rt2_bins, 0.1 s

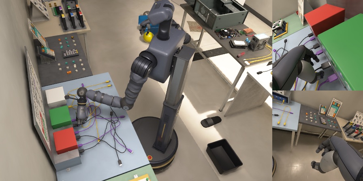R 367 -398 294, -9 18 -98, 90 43 0, 16, tips 15 25 125, 15 69 126, 7 43 74, -10 40 66, -22 39 60. L 387 511 66, 20 22 -96, 74 -67 0, 17, tips 15 -24 124, 15 -70 125, 7 -43 74, -10 -40 66, -21 -39 60. Base. Camera -358 1142 1423, 30 -60 -74, -87 -49 5

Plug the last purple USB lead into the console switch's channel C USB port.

0 128 128 128 128 128 128 214 128 128 128 128 128 128 128 128 128 128 128 128 128 128 128 129 130 125 128 128 127 210 128 128 128 128 128 128 128 128 128 128 128 128 128 128 128 128 128 128
